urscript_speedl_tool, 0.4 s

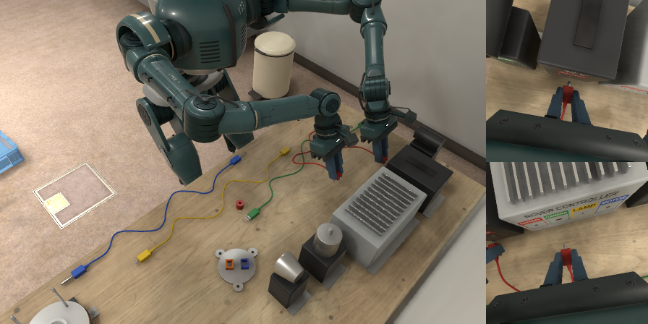R 269 797 665, 28 92 -29, -72 1 -69, 17. L 416 819 745, 27 92 -29, -72 -1 -70, 17. Base. Camera 1653, 2 75 66, 100 -2 0

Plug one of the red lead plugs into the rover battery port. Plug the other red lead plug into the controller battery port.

speedl(in_tool([0.000, 0.000, 0.000, 0.00, 0.00, 0.00]), a=5) # right
rq_move(254) # right
speedl(in_tool([0.021, 0.000, 0.009, 0.01, -0.01, 0.00]), a=5) # left
rq_move(255) # left
set_base([0.000, 0.000, 0.000])
